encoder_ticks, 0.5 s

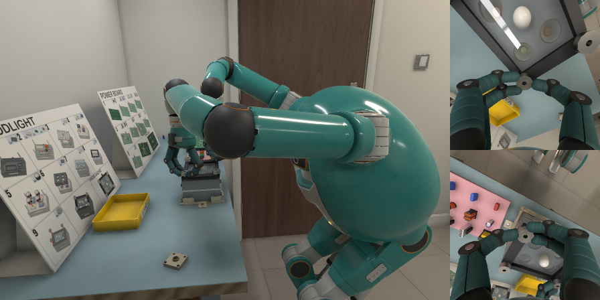R joints 149 58 -98 117 -64 75 143, 419 -61 86, 0 0 -100, -50 87 0, 13, tips 0 -17 129, 12 10 129, -12 16 130. L joints 123 53 -68 98 -80 98 -146, 512 73 87, 0 0 -100, -77 64 0, 14, tips 0 18 129, 12 -15 130, -12 -11 129. Torso joints 316. Base. Camera 437 776 365, -6 -96 -28, -100 7 -3
3746,2711,929,3378,1316,2905,3675,13,0,-17,129,12,10,129,-12,16,130,3448,2654,1271,3158,1137,3168,383,14,0,18,129,12,-15,130,-12,-11,129,316,0,0,2048

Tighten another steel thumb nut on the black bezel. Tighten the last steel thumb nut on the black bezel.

3754,2704,920,3370,1323,2900,3759,0,0,-9,125,12,9,128,-12,7,126,3445,2649,1277,3157,1133,3172,296,0,0,9,125,12,-7,127,-12,-10,128,316,0,0,2048
